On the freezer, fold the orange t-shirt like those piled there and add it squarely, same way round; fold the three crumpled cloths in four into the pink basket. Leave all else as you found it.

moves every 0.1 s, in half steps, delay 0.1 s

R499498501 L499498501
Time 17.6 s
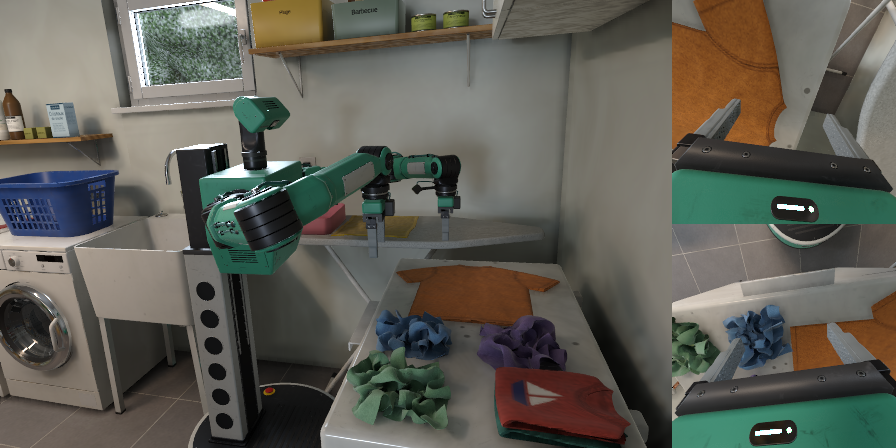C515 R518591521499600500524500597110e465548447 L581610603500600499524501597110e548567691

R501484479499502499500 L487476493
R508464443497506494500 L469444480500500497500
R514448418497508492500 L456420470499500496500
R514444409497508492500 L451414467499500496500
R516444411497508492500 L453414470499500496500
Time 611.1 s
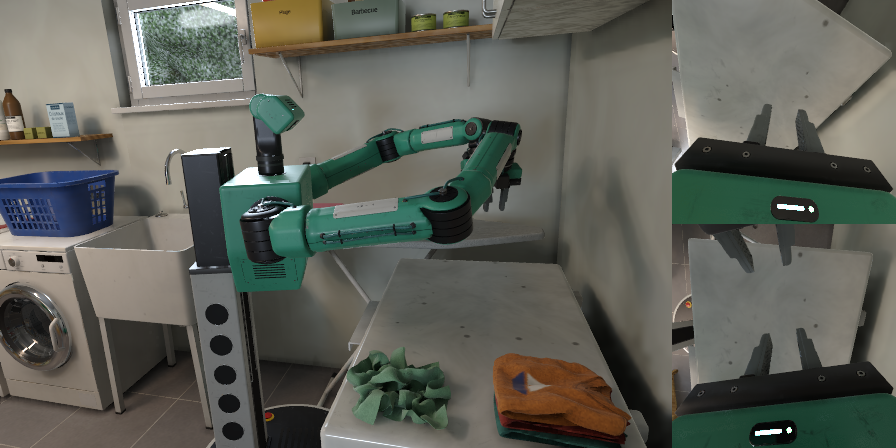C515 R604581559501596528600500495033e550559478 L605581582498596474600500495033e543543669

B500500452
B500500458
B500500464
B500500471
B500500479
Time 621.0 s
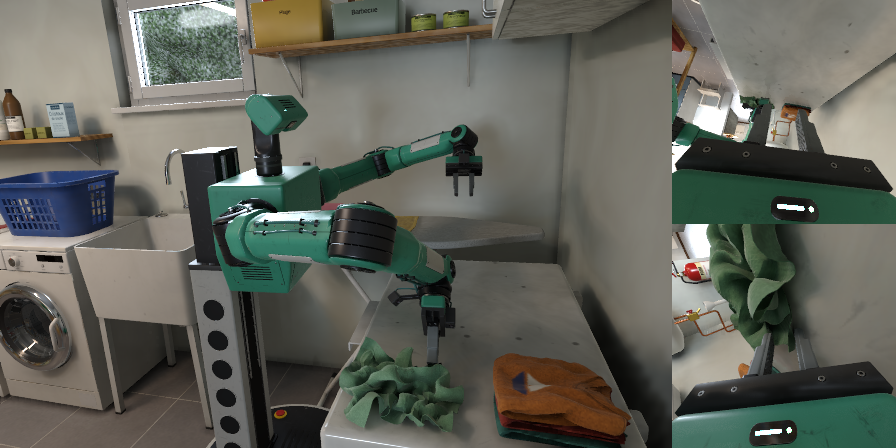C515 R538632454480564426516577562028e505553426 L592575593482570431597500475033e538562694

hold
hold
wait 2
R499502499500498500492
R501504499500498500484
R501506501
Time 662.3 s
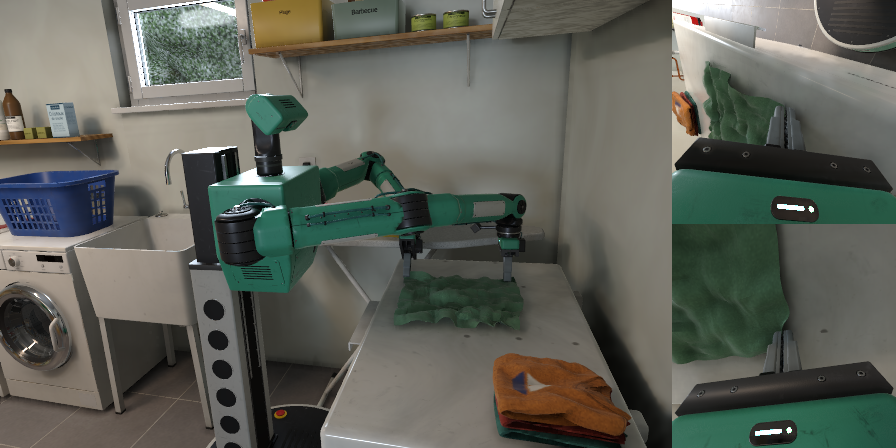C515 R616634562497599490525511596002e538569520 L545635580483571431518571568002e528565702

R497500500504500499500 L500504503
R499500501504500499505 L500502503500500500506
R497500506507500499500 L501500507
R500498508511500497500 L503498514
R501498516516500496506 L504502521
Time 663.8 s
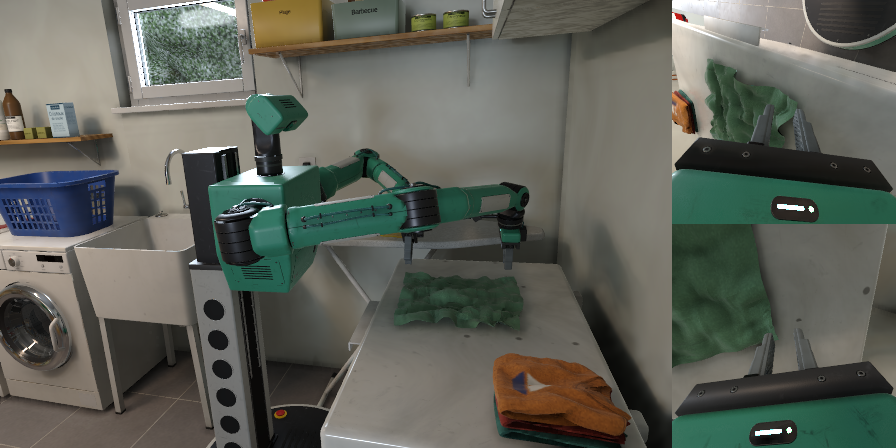C515 R617623565504599516524483596026e539561502 L547623584484578440520562576026e526560703

R487434459 L494436460531500492500e558414428
R487442453496500501504 L494446455530500493504e558414414
R486458441493500501500 L490462439530500493500
R484470431492500503504 L487472428530500493504
R483476429492500503500 L487474425530500493500
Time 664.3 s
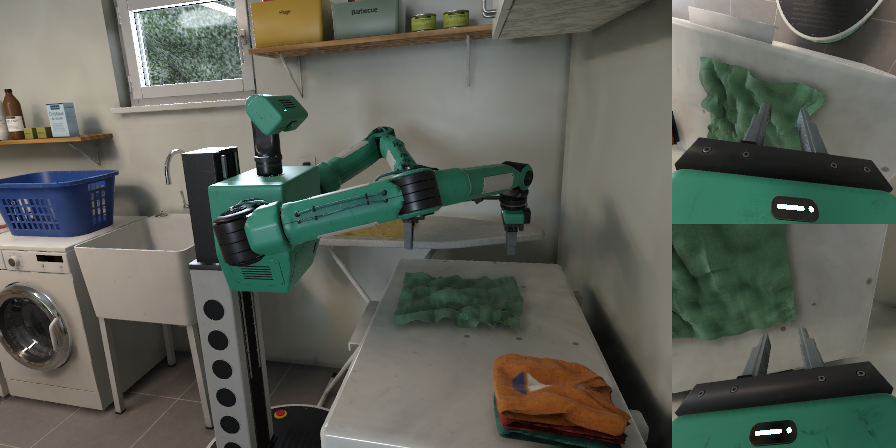C515 R614608554503599512525488596037e537550492 L546609572491593464523537590037e542538682

R483476429490500501505 L486474426528500492504e538424366
R482474431490500501500 L484474428528500492500e527428363
R482474431490500504504 L484474428528500492505e517438361
R483472432490500504500 L486474426528500492500e509450364
R486480446493500501500 L489480443523500494500e501468394
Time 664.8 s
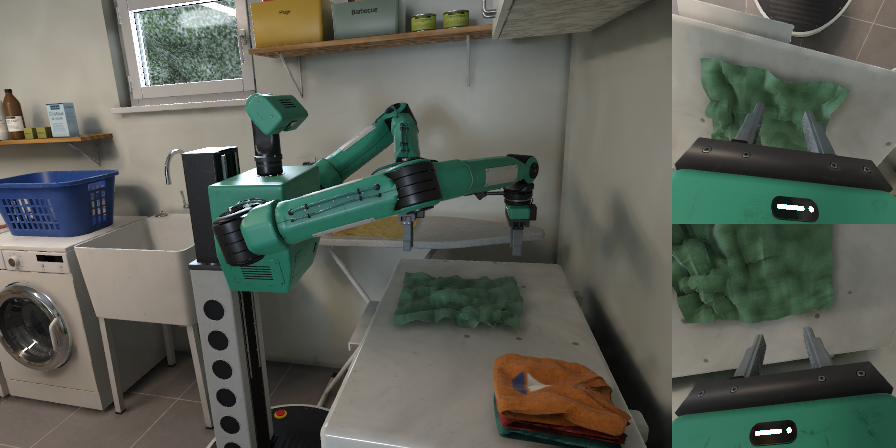C515 R611602535501600504525496597050e534544479 L543603553498599490525510596050e551518647

R492488472 L493488470e501486448
hold
R500500506499500501500
R499500504
hold
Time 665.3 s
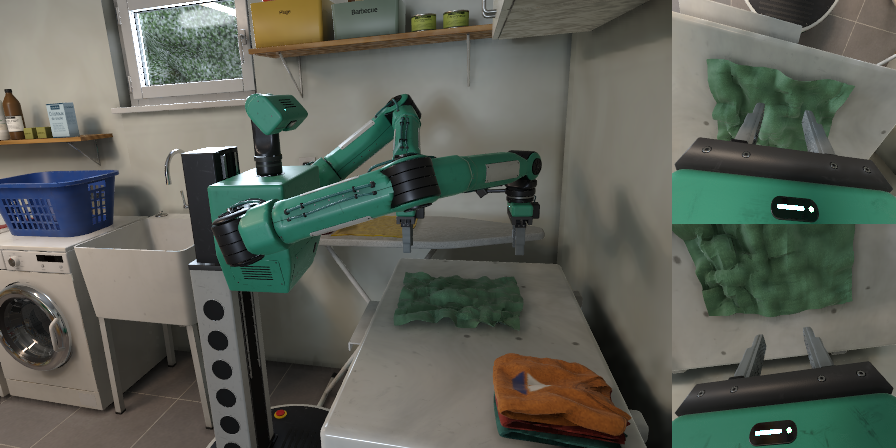C515 R609600528500600500525500597050e532542475 L541600546500600500525500597050e551514633

R496516496 L499516499
R496548493 L497548500
R496574493 L497574500
R497582492 L499582501e523532475
R496582493 L499580501e520532472
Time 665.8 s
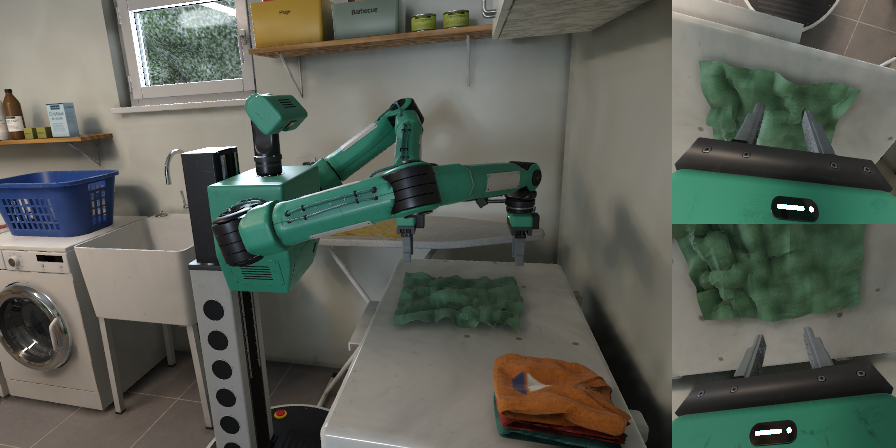C515 R609609527500600500525500597050e533546474 L541609546500600500525500597050e554518631

R494580492 L497578500e523536472
R493580493 L497580500e524540470
R496580493 L499582501
R497570494 L499570501
R497548497 L497546500
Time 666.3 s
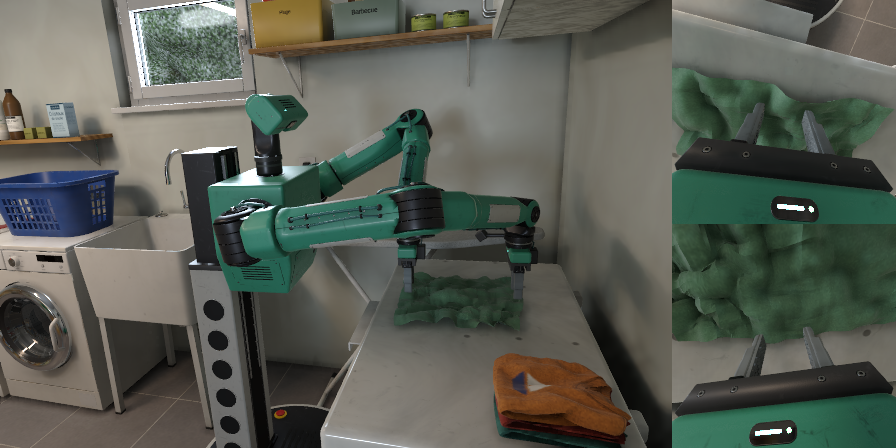C515 R608631525500600500525500597050e535557472 L542631546500600500525500597050e559526623

R497524500e503514506 L497524500
R496508501e501502507
Re501508504
L499506501
R497508500500500500493 L499506501500500500492
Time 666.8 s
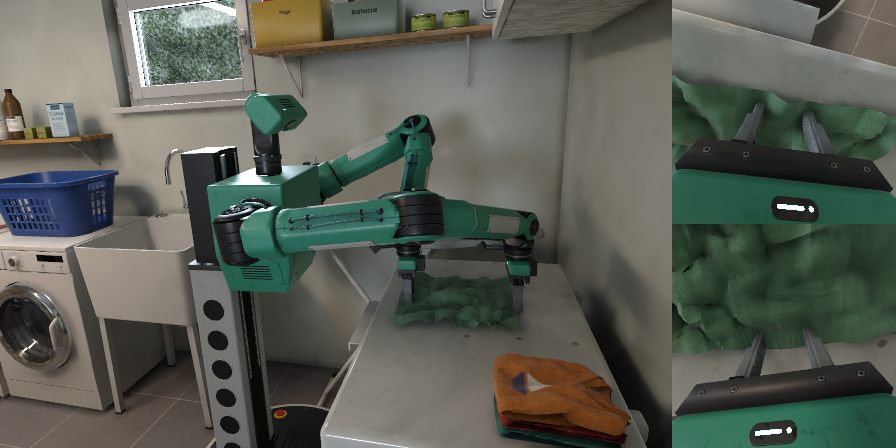C515 R608636525500600500525500597050e535559472 L541637546500600500525500597050e561530621

hold
hold
hold
R497508500501500501494 L499506501500500500494
hold
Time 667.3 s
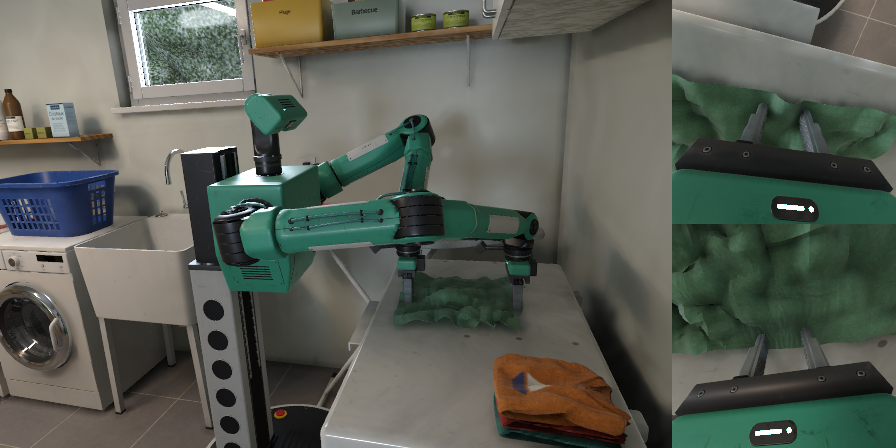C515 R608636525500600499525500597038e535559472 L541637546500600500525500597037e561530621

hold
hold
R497508500500500500493 L499506501501500501494
hold
hold
hold
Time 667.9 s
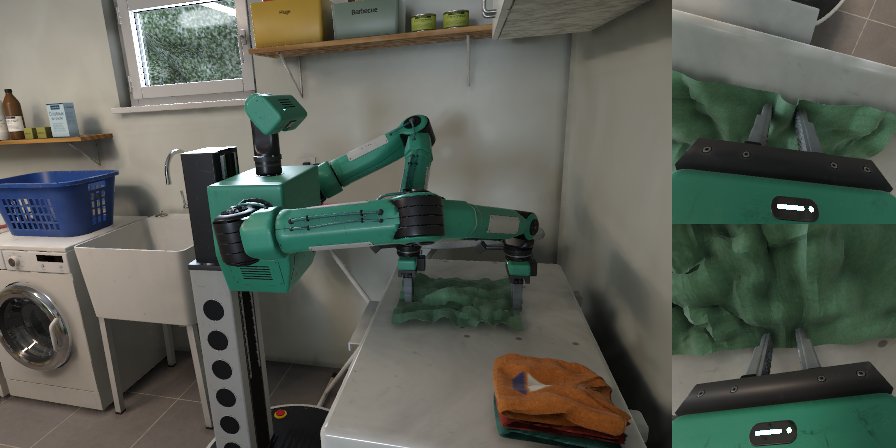C515 R608636525500600499525501597031e535559472 L541637546500600500525500597031e561530621

R497508500501500501494 L499506501501500499493
hold
hold
L499506501500500500500
R497508500500500500493 L499506501500500500494
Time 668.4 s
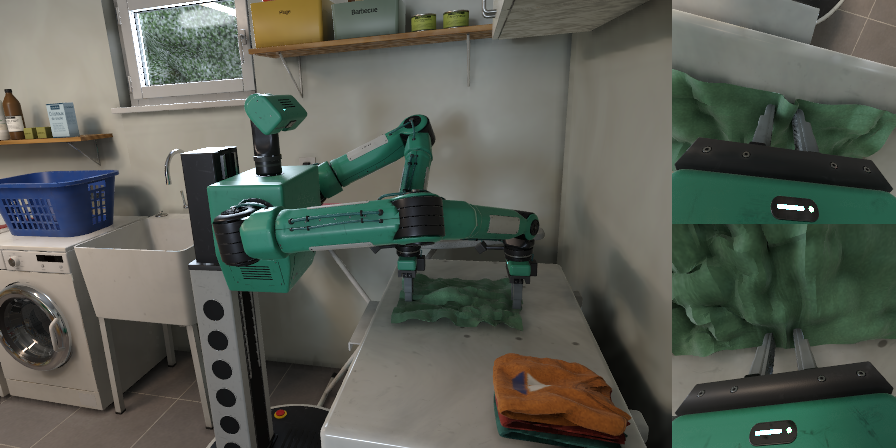C515 R608636525500600500525500597025e535559472 L541637546500600500525500597024e561530621

hold
hold
hold
R497508500500500500494 L499506501500500500493
hold
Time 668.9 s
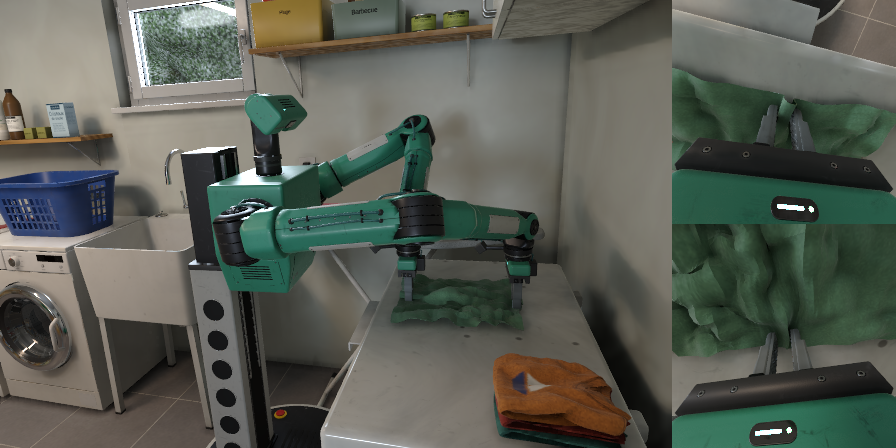C515 R608636525500600500525500597013e535559472 L541637546500600500525500597014e561530621

hold
hold
R499508501501500501495 L499506501500500500493
hold
hold
hold
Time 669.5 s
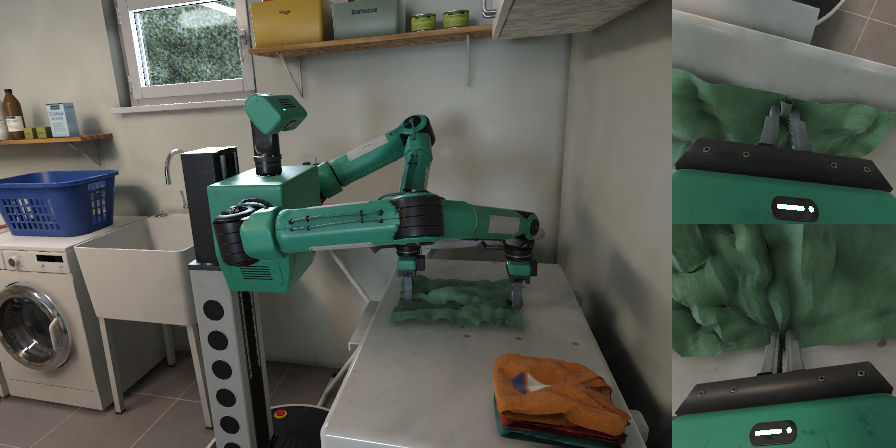C515 R608636525500600500525500597006e535559472 L541637546500600499525501597012e561530621

R497508500500500500495 L499506501501500499494
hold
hold
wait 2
L499506501501500501500
hold
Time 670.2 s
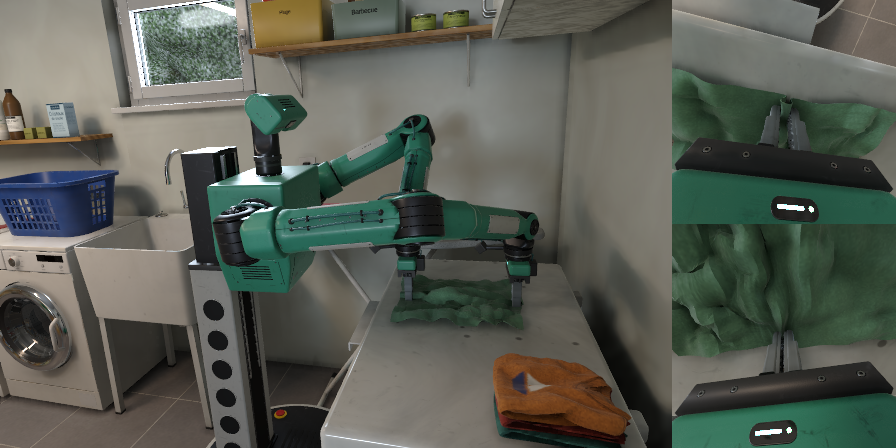C515 R608637525500600500525500597002e535559472 L541637546501600500525500597011e561530621

hold
R497500500 L499498501
R499490501 L499490501
R499482501 L497482500
R497476500 L496476499
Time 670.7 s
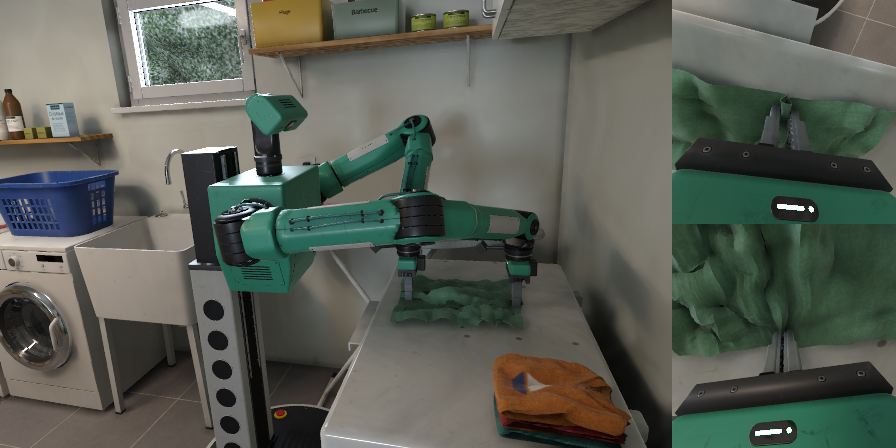C515 R608636525500600500525500597002e535559472 L542636546500600500525500597011e561530621

R497474500 L496476499
R499472501 L497476500
R500464506 L497468503e490482513
R500454511 L499456504e487476518
R500448511 L497448506
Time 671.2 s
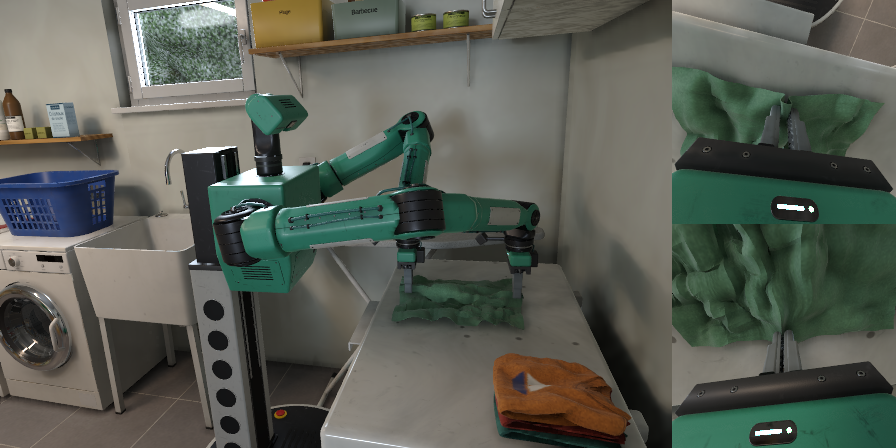C515 R609630525500600500525500597002e535556472 L541630546500600500525500597011e559526623

R500446511 L497446506
R500448508 L497448506
R501446513 L499446507
R503440520504500499500 L500440514
R504432530508500497500e500476523 L503432525e477474548
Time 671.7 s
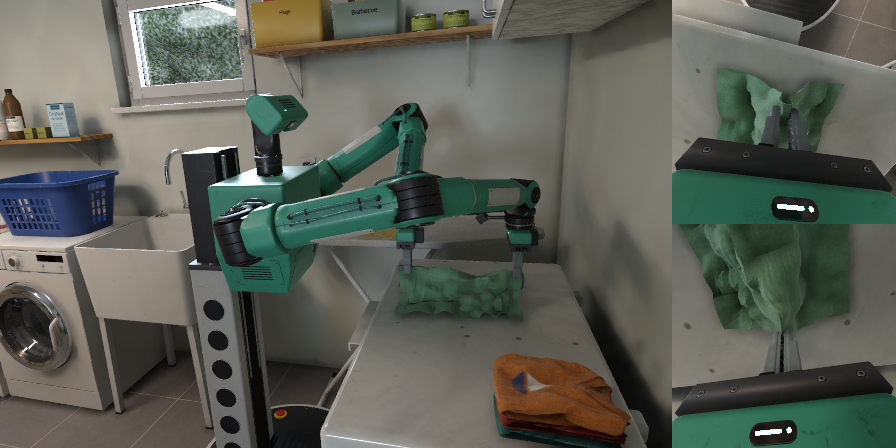C515 R609616528500600500525500597002e534550475 L541616548500600500525500597011e555520630

R507426533508500497500e500474525 L503428531e475474554
R507426535508500497500e501478530 L503426531e475478554
R508428534510500499500e501482530 L504428533e476484552
R507434533510500499500 L504434530e477486548
R503456520 L501458518
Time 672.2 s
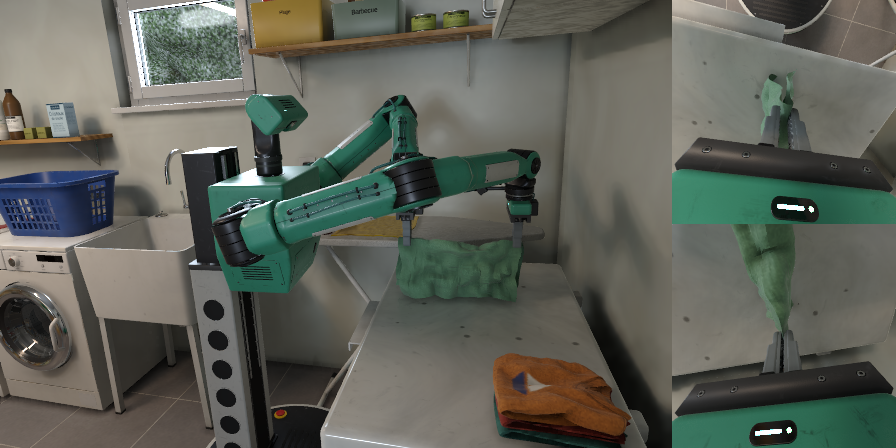C515 R611598537502600507525492597002e534543480 L542598555500600500525500597011e548513643

L499484504500500500500
R497498497501500499500
hold
hold
hold
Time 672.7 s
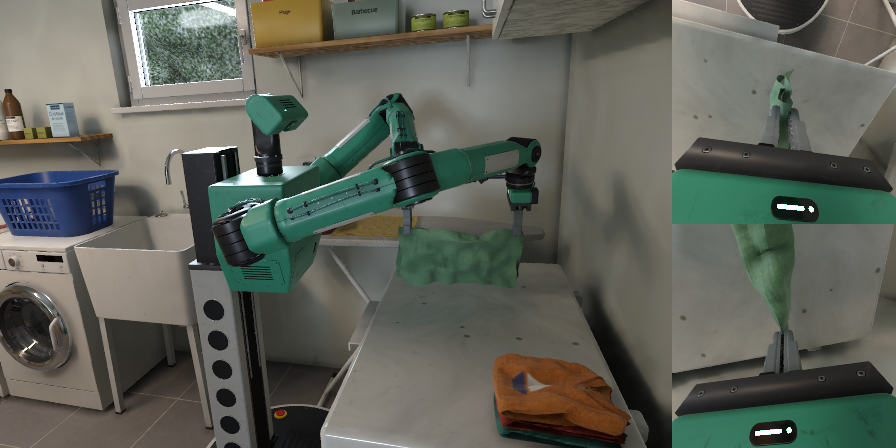C515 R612592539503599510525489596002e534541482 L543593558500600500525500597011e546512647

hold
L497498500
R499500501
hold
R497498500
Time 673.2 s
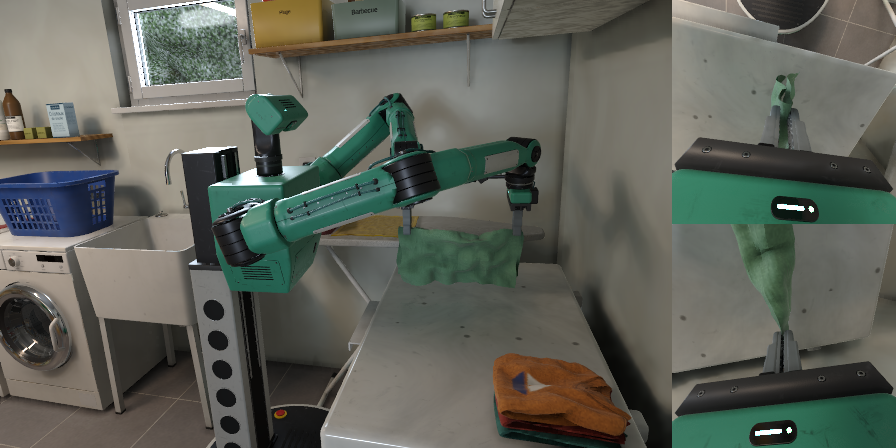C515 R612592540503599510525489596002e534541482 L543593558500600500525500597011e546512647

hold
hold
hold
hold
hold
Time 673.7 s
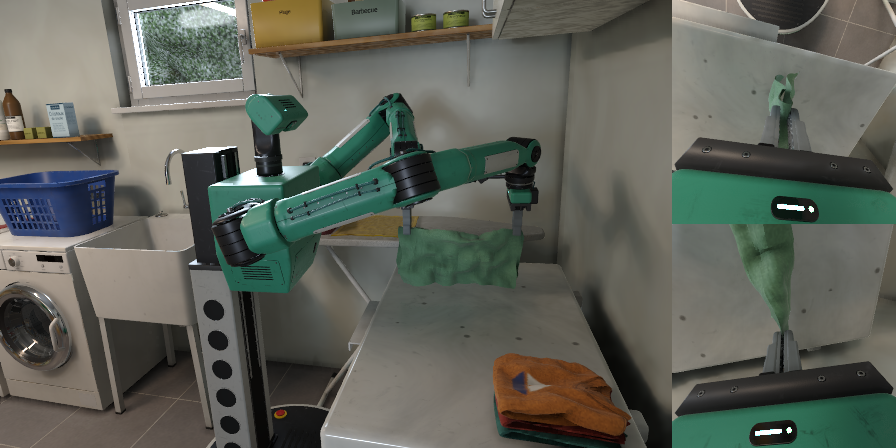C515 R612592540503599510525489596002e534541482 L543593558500600500525500597011e546512647

hold
hold
hold
hold
R506498534510500499500 L506498534504500499500
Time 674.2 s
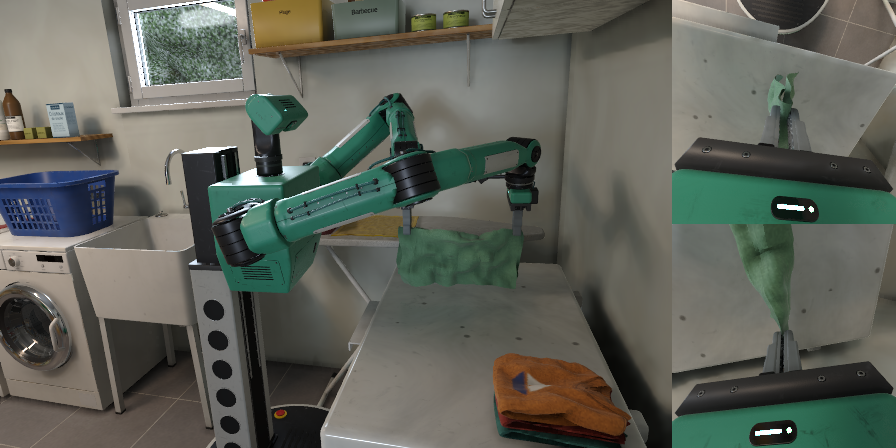C515 R612592540503599510525489596002e534541482 L543593558500600500525500597011e546512647

R516496569518500496500 L514496568507500499500
R520496591523500494500 L518496589508500497500e479514572
R520496591524500493500 L518496589508500497500e475512568
R517500579525500492500 L516500581511500497500
R516502569524500493500 L516502569511498497500
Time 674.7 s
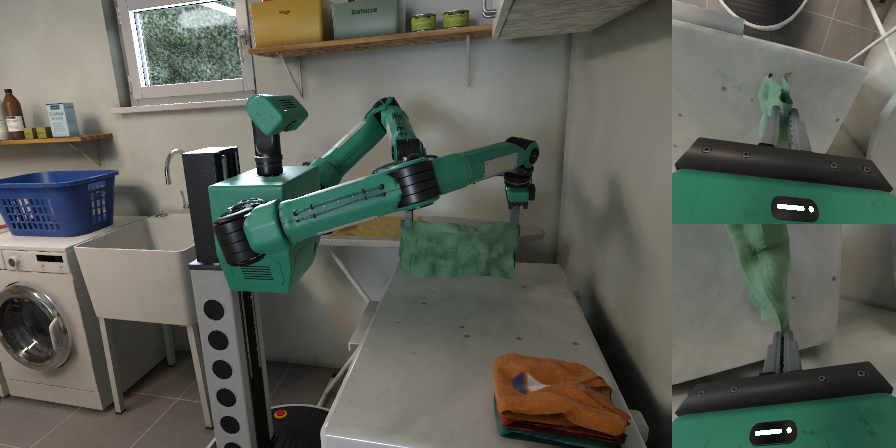C515 R617592559506596527524473593002e536545491 L547592576502600506525494597011e542515661

R514504565524500493500 L516506566511500497500
R513506561524500493500 L514506562510500499500
R506510540517500494500 L507512541510500499500e493506516
R500516511508500497500 L500516511511500497500
R497518494507500499500 L497518494510500496500
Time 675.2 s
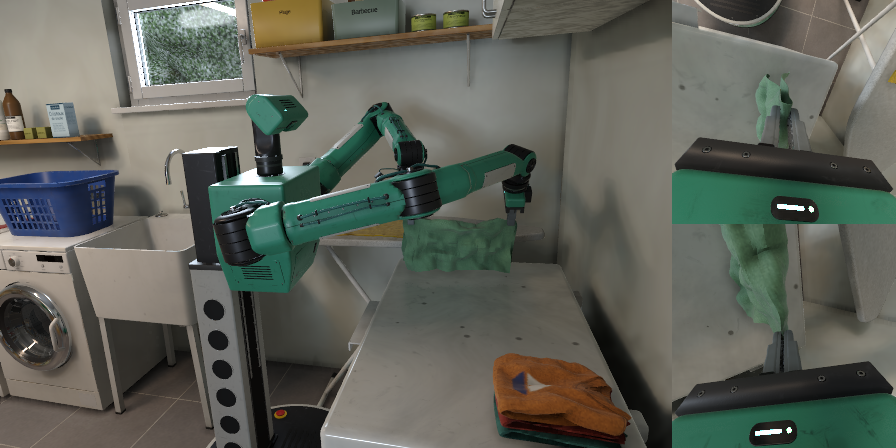C515 R621595573511590543522456587002e538552496 L551595591503599515525485596011e538519673

R496518490507500499500 L496518490510500496500
R493518484 L493520484511500497500
R490518476504500499500 L492520475511500497500
R489518466506500497500 L489518466511500497500
R489518463507500499500 L487516462511500497500
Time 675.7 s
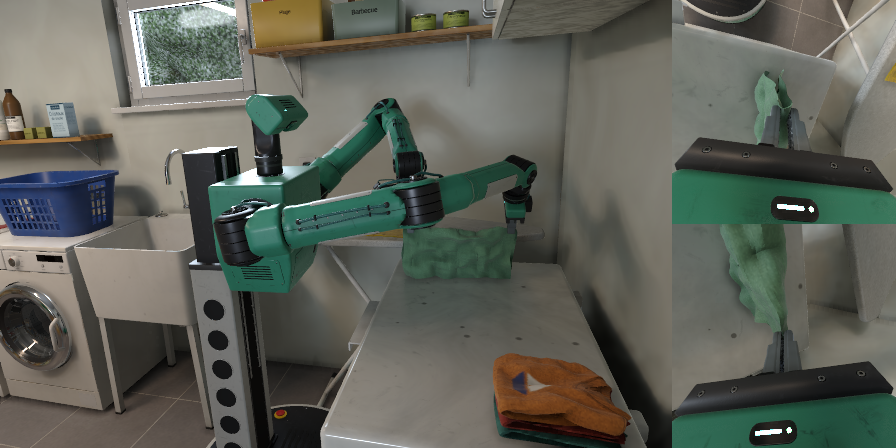C515 R620600569512587547522451585002e538555489 L550601587506597525524475594011e542516662

R487514459 L487516459511500497500
R486514455504500499500 L487514456510500496500
R484512453504500499500e489506449 L486514455511500497500e518488414
R486512452504500499500 L486514452511500497500
R486510452504500499500 L486512452513500496500
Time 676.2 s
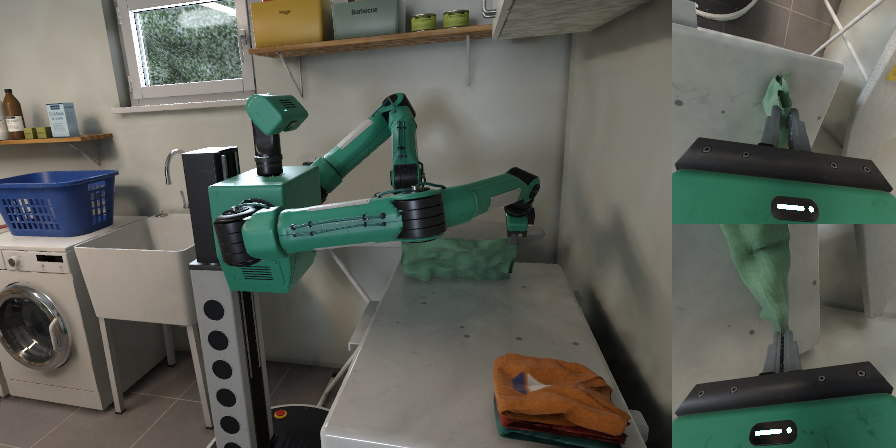C515 R617605558513585551521448583002e536558475 L547605576509593535523464590011e548512642

R486514452506500500500 L484514453513500496500
R486520455506500500500 L486518455511500497500
R487524456504500499500 L487524456508500497500
R487526459504500499500 L489526458508500497500
R487526459504500499500 L489526458510500496500
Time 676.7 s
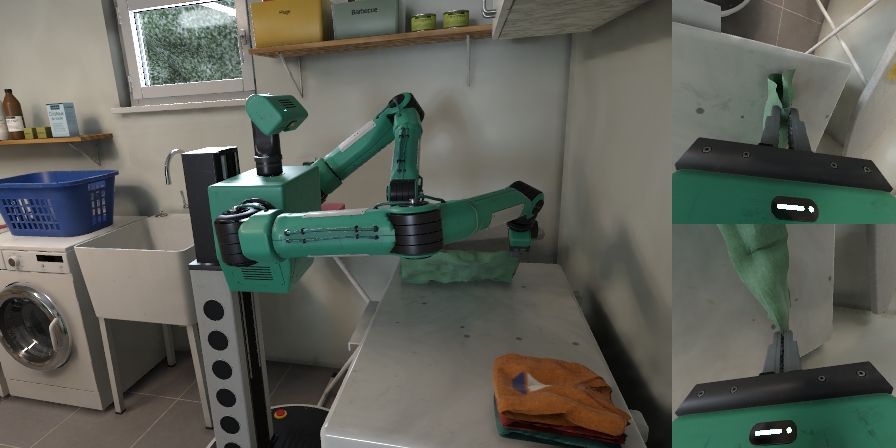C515 R614610546514583554521444580002e532562462 L544610564511589544522454586011e551513620

R486528458504500499500 L487526459511500497500
R487526456506500497500 L487528459511500497500e500520421
R487530459 L489530460508500497500
R487532462 L489534460506500497500
R487536465503500500500 L489534463506500497500
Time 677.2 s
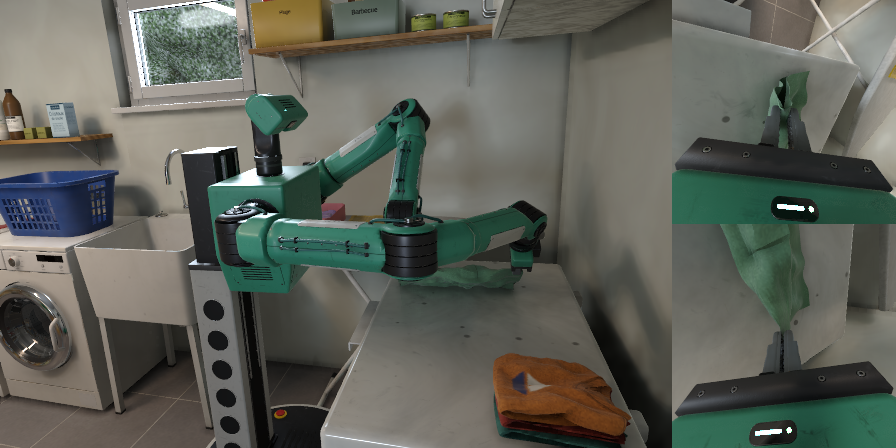C515 R611618535515581557520441578002e527568451 L541618553513584553521446581011e551517600

R489536463 L487534465507500499500
R489536463503500500500 L489534463507500499500
R489536463e483520477 L489536463506500497500
R489536463501500499500 L489536463506500497500
R489534463501500499500 L489534463504500499500e501550453
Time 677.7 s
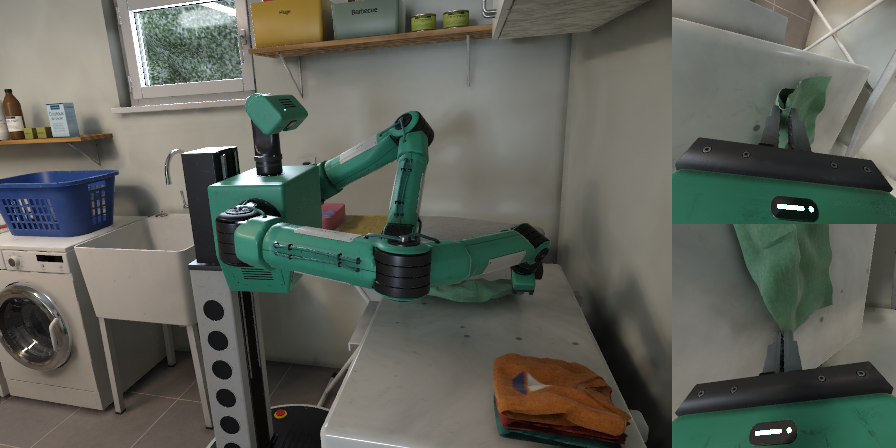C515 R609628525515579559520439577002e523574444 L539628543515580558520440578011e551526584

R490528467 L490526467e510558470
R492516472 L493516473500500500500e508544480
R490510476 L493510476
R490510476 L492510477
R494506486 L493506484
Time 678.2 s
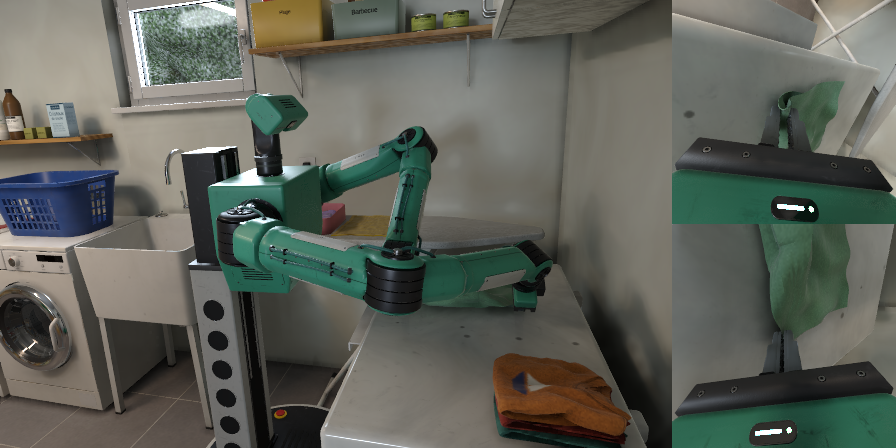C515 R606634517515579560520439576002e518578438 L537633534515579560520439577011e551536575

hold
hold
hold
hold
R497498500
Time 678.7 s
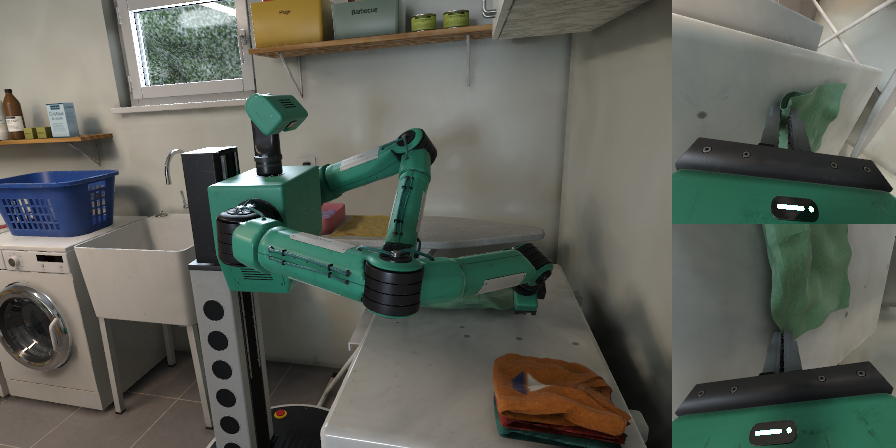C515 R606635515515579559520439576002e518578437 L536634533515579559520439577011e551537573

hold
L499498504
hold
hold
hold
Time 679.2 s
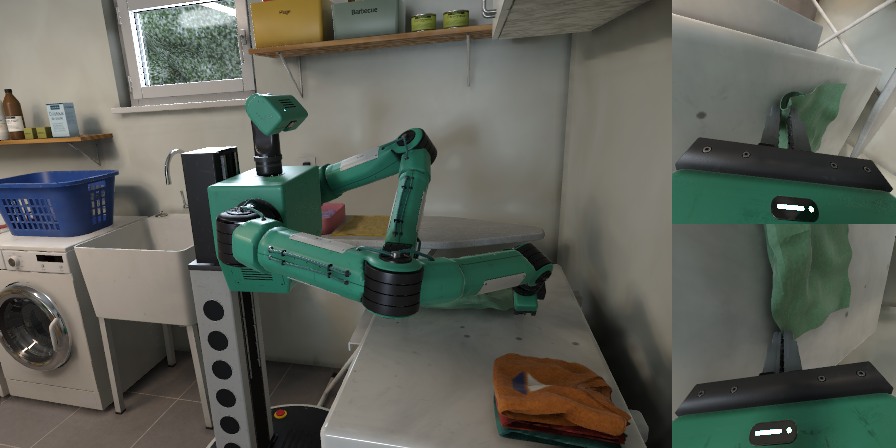C515 R606635515515579559520439576002e517578437 L536634533515579559520439577011e551537573

R499496501500500500510 L499498501501500499508
R499496501500500500509 L497496500501500499510
R497496500 L497494500500500500506
R497496497 L499494499
R496496493 L497496492
R494494486 L494496486
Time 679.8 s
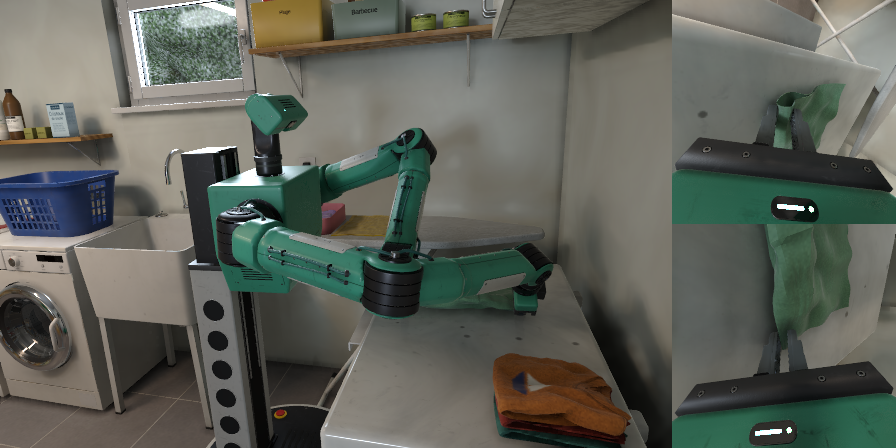C515 R606634515515579560520439576011e517578437 L536633533515579560520438576019e550537573

R493496482 L493496482
R493496482 L493496482
R494496483 L493496482
R494492483500500500503 L494494483499500499503
R494480486497500500500 L496484487493500501500
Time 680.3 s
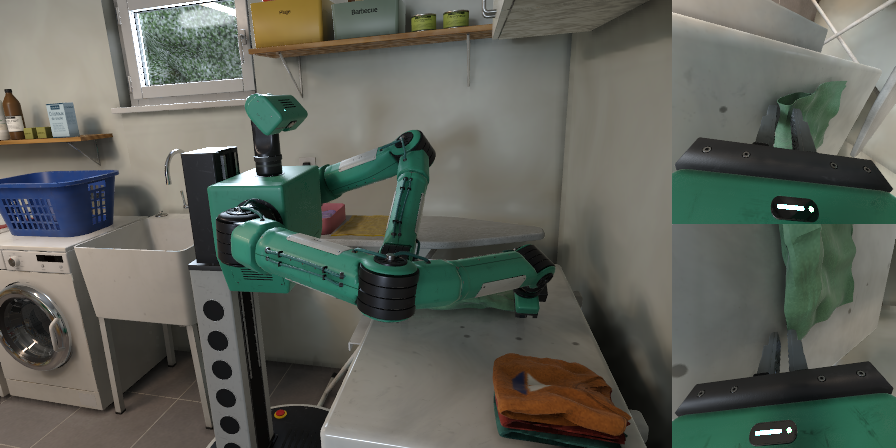C515 R605634510515579560520438576011e515578434 L535633528515579560520438576019e549538570

R494466492493500501500 L496470490489500503500
R496458496490500501500e508464506 L496462496486500503500
R496458496490500504507 L497462497486502503500
R494458497493508507500 L506464508486510508500
R494462500496516510504 L514466523487520513505
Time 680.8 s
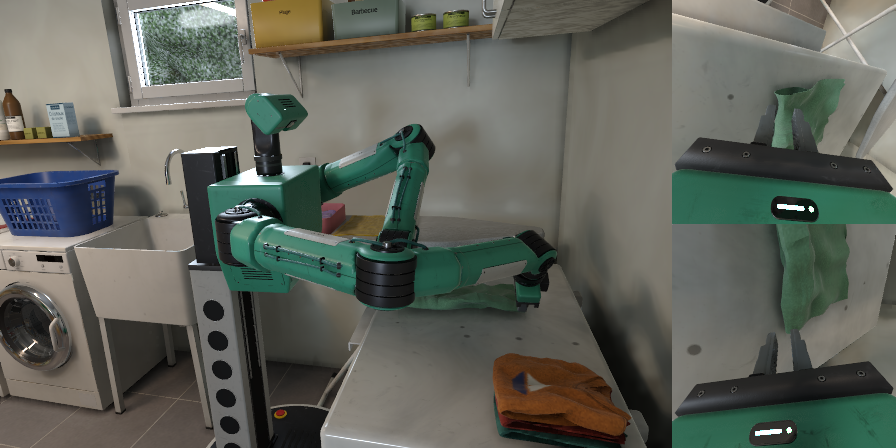C515 R604626507514582555521443580018e514572433 L534626525514584552521446581022e550533574

R493464501496520513500 L520466534489526514500
R492464503497520514504 L518466535489526514504e520480571
R492464503497520514500 L517466534486526514500
R492464503496520513504 L516464533487526513503
R493464504496520513500 L517464534489526514500
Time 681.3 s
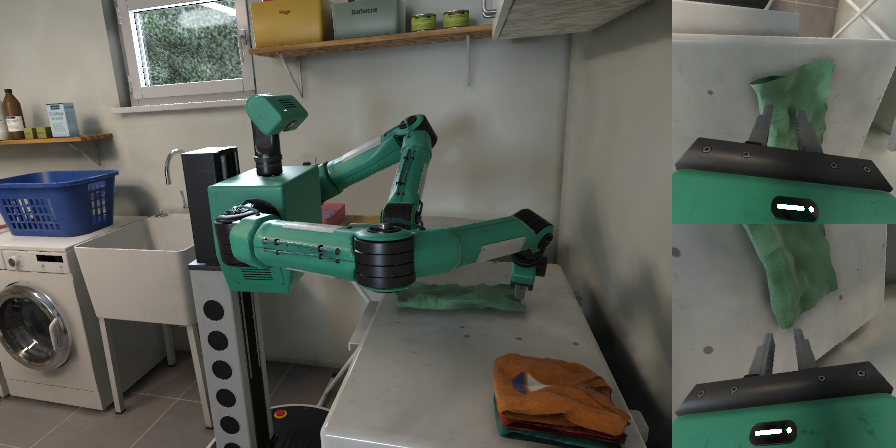C515 R602617506513586550540449576026e514564433 L539617532513591539544459580030e555528592

R492466503497522514504e504466510 L518466533489526514503
R492464503497522514500 L518466533489524514500
R492462503497520511505 L516464533489524514500
R492464503497520511500 L514464534489526514500
R492466503497520514500 L517468534487526513505
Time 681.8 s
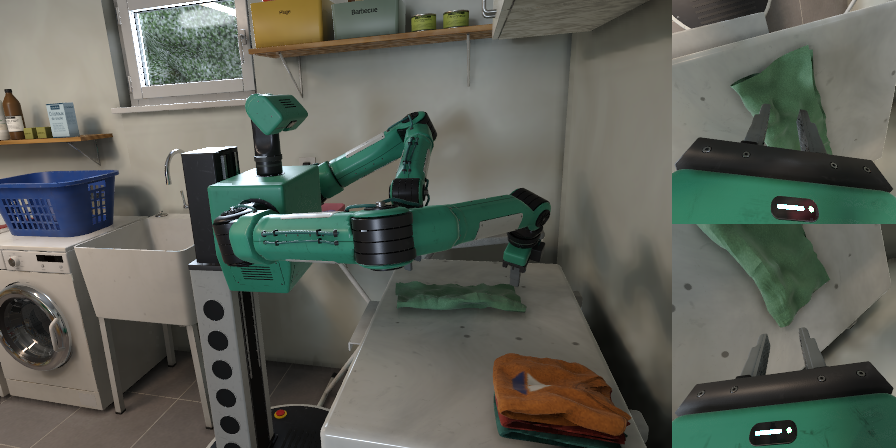C515 R600608507512589545559457568039e514555434 L544608540509596526566475571036e559527612

R483474508497524514500 L524476533487528510500
R477484514499528513505 L531486531486532506503
R470490516499532513500 L534492528486534503500
R470490516499532513500 L534492528486532503500e500520568
R472490517499530513500 L535492530486532503500
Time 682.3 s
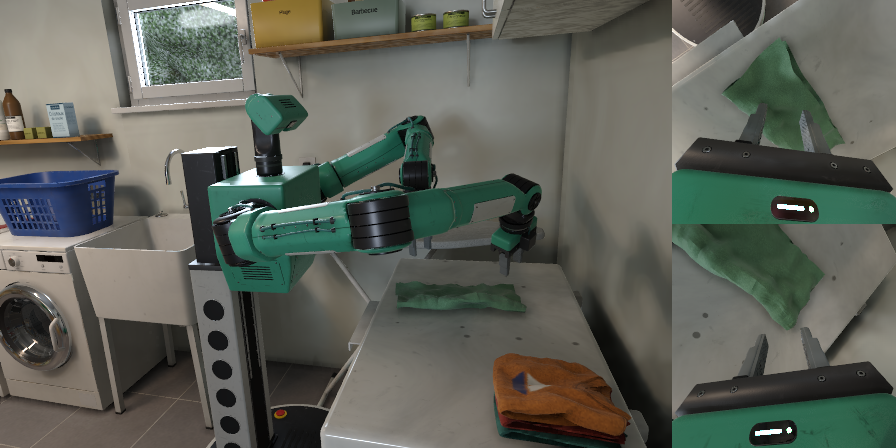C515 R596603509511591540578467552044e513549435 L551603548507599512585488552044e561531631

R472490517499530513505e496472507 L535490530486532503505
R472490517499530513500 L534492528486534503500
R472490517497532514500 L534490528486534503500
R470490516497532514500 L533490530486532503500
R470490516499530513505 L533490530484532501505
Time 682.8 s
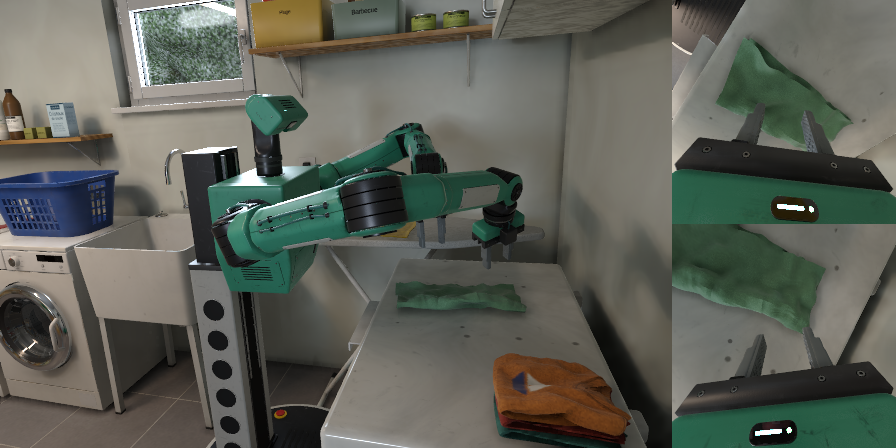C515 R589601513511593535593478528049e511541436 L560601555505600498597496525049e560538649

R470488516499530513500 L534492528484534501500
R469490517499530513500 L533492527486532503500
R466494525497528511500 L533496521489528503500e492524537
R463500534497528511500 L533500516490524501500
R459502538499526510500 L531502511490522501500
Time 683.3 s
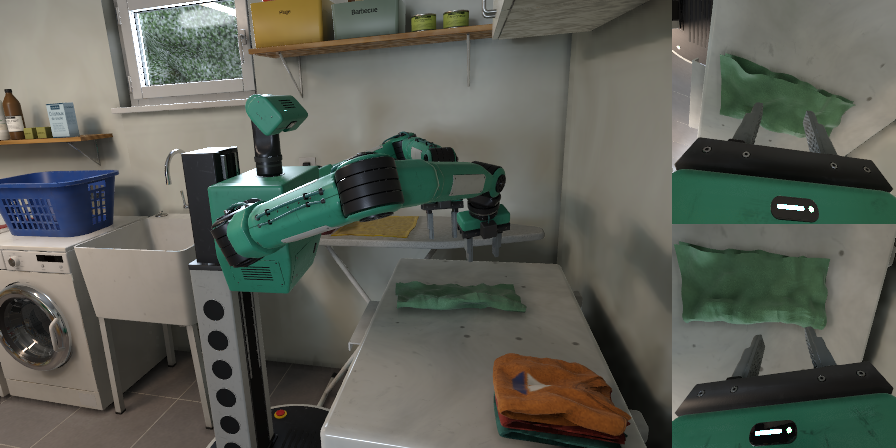C515 R582599518510595531599489501054e509534438 L570599562500599484600500497054e557546663

R458502540500526511500e504474521 L531502511490522501500
R458502540500526511500e504472524 L531504511490522501500
R460502537499526510500 L528502511490520501500
R475500523499516507500 L518502507493512501500
R489498508
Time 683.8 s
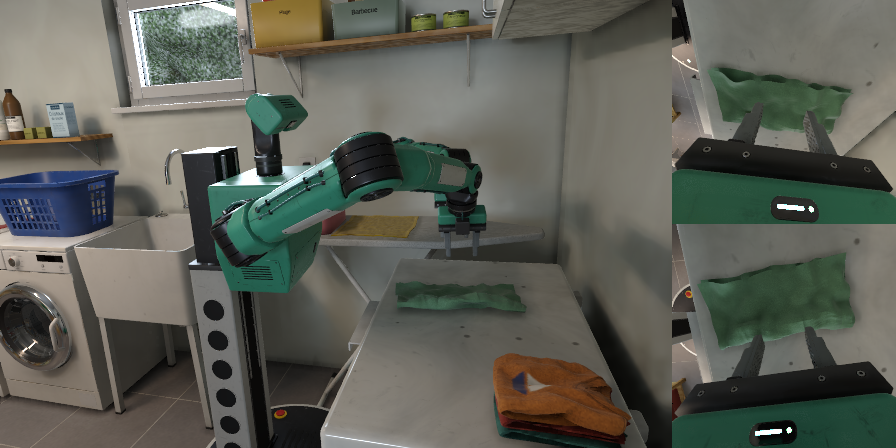C515 R572600528508596527597499477054e509527443 L578600565494597476597500477054e556551668

hold
L497498497501500499500
hold
hold
hold
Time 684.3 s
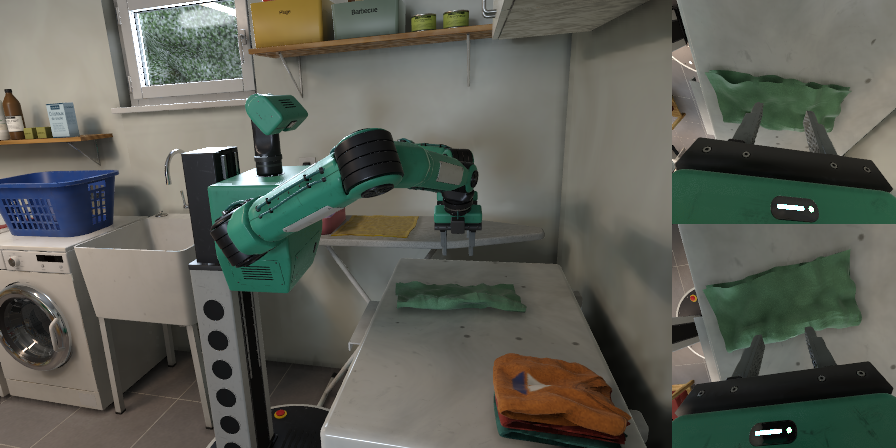C515 R570600529507596527597500475054e510526444 L579600565494597475597500475054e556552668

L496498499
hold
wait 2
R499532496 L493530484
R499566493 L490562470
R499584490 L489582463e521528467
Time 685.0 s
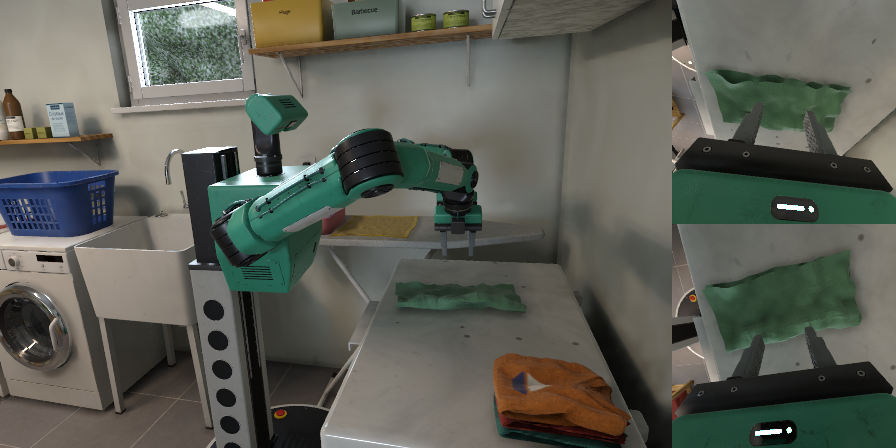C515 R570602529507596526597500475054e510527444 L579602564494597475597499475054e556553668

R500580489 L489580463
R496580490e518538499 L486578463
R497578492e518536501 L484578465
R497580492e520538503 L487578465
R499578490e518540501 L489576469
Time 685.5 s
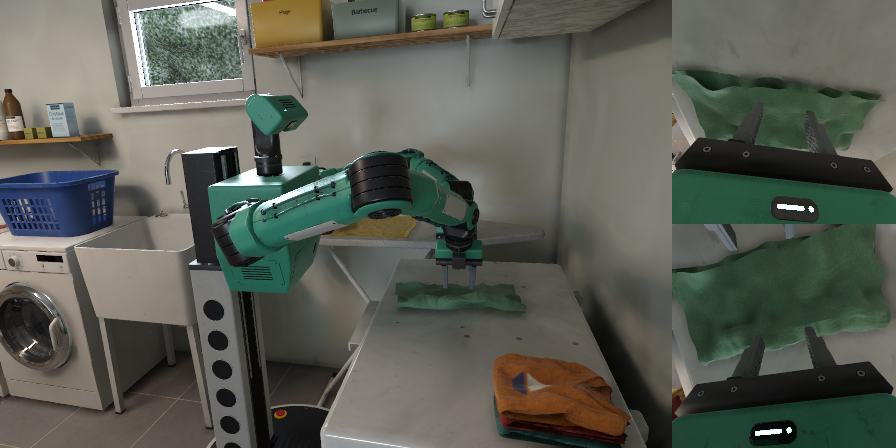C515 R571624526507596527597500475054e515536443 L576624554494597475597500475054e561561659

R499558493e514532503 L493558479
R497536497e511520506 L496536493500500500500
R497514503 L497514500
R496508501
hold
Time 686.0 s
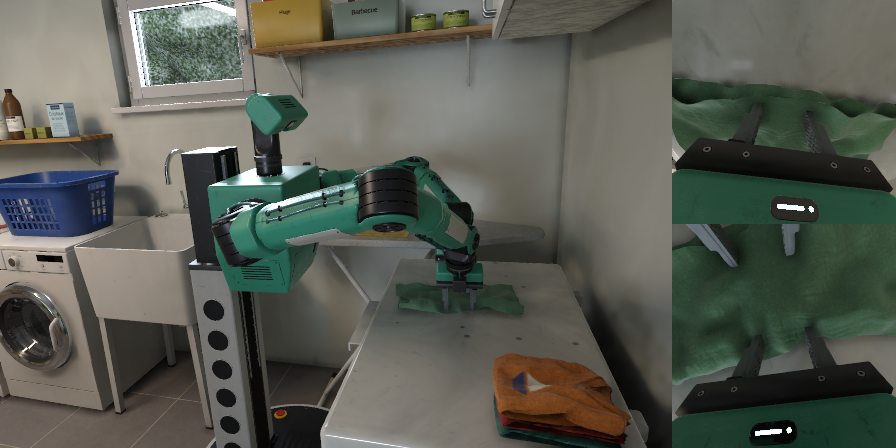C515 R571636525507596527597500475054e518542444 L575636550494597474597499475054e564566655

R499508499500500500493 L497510500501500501493
hold
hold
hold
R500508500500500500493 L497510503500500500492
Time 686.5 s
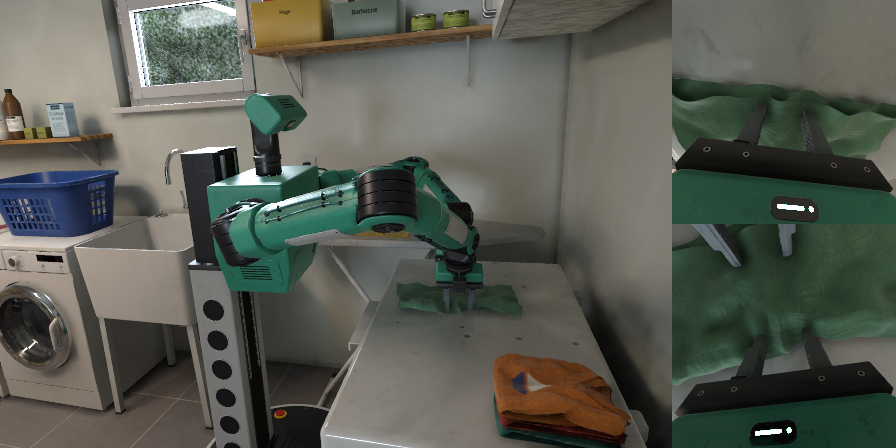C515 R571636525507596527597500475047e517542443 L575636550494597475597500475047e564566654

hold
hold
L499510501
R499508499499500499493 L499510501501500501494
hold
hold
